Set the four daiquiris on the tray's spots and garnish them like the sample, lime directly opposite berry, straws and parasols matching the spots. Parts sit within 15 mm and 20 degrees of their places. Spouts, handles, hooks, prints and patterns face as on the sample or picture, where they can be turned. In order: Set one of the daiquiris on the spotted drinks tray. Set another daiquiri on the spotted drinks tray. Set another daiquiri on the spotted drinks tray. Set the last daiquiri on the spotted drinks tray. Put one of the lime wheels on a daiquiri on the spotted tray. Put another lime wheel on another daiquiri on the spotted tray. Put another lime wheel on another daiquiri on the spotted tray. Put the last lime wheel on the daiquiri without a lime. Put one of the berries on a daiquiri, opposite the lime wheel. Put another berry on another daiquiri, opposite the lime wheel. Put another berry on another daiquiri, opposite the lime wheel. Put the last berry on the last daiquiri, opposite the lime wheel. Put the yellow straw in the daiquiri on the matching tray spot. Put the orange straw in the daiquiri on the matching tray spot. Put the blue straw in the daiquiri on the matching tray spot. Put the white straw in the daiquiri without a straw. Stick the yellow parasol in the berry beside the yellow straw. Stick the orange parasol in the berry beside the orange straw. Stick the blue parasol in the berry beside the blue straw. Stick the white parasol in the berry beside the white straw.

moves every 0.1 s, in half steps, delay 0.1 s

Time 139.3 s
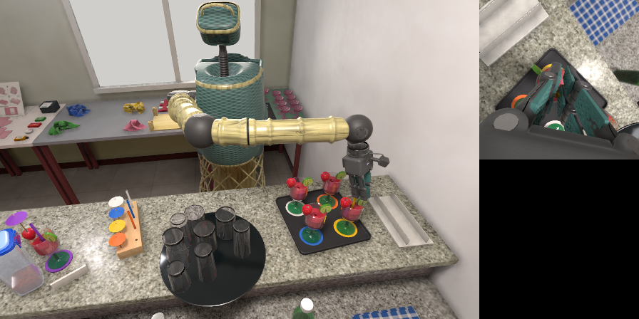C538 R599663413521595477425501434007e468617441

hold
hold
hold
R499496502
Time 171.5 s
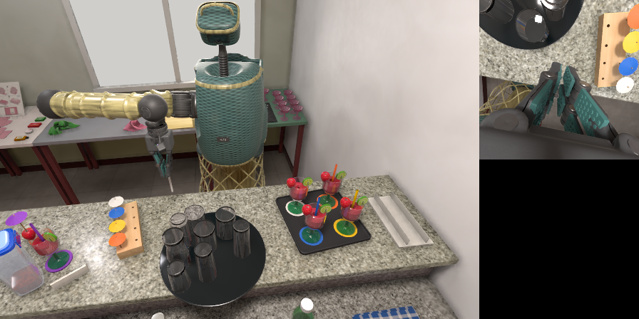C538 R435652436500600490400500498007e323612488

R606484504e577460432
R605482501e579462436
R604482503e584464439
R606484504e587466443
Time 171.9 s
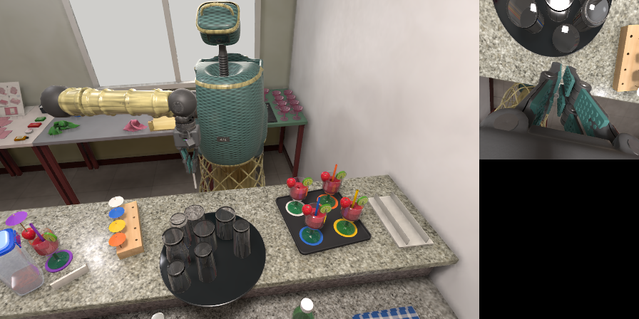C538 R458649436500600490400500498007e340603473

R606484504e591466448
R604484503e592468453
R604484503e594470457
R604484503e597472461
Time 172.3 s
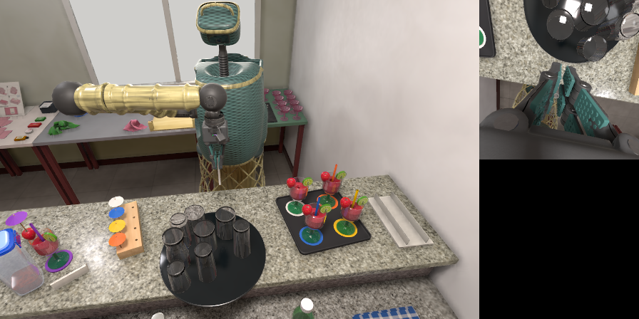C538 R482645437500600490400500498007e361595461

R607482502e599472465
R607484502e600474470
R606484504e600478475
R604484503e600480479
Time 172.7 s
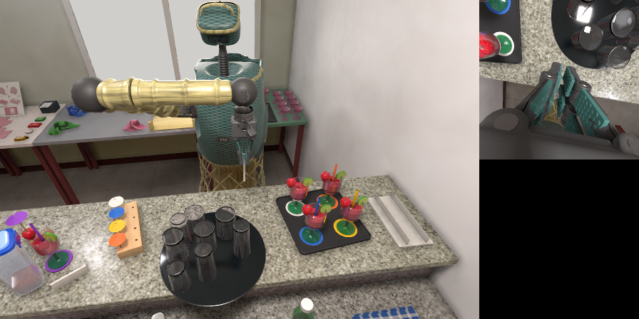C538 R505641437500600490400500498007e383589453

R604484503e600482482
R604484503e602484487
R604482503e601486492
R604484503e601488496
